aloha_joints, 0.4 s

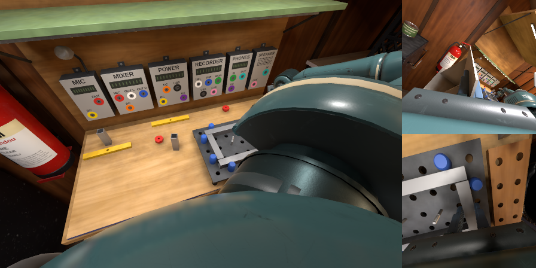R joints 68 119 -99 110 -93 63 22, 162 -586 87, -7 -5 -100, -50 -86 8, 25. L joints 49 124 -77 88 26 83 99, 293 539 409, 70 -71 -1, -62 -62 48, 3. Torso joints 464. Base. Head -49 48. Camera 81 -59 550, 44 -50 -74, -75 -66 0
[0.860, 2.164, -1.344, 1.529, 0.450, 1.457, 1.722, 0.03, 1.182, 2.076, -1.731, 1.919, -1.632, 1.097, 0.388, 0.23, 0.464, 0.000, 0.000, 0.000, -0.850, 0.840]

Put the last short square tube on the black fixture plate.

[0.865, 2.162, -1.350, 1.530, 0.459, 1.460, 1.721, 0.00, 1.179, 2.084, -1.773, 1.936, -1.670, 1.023, 0.409, 0.00, 0.464, 0.000, 0.000, 0.000, -0.849, 0.840]
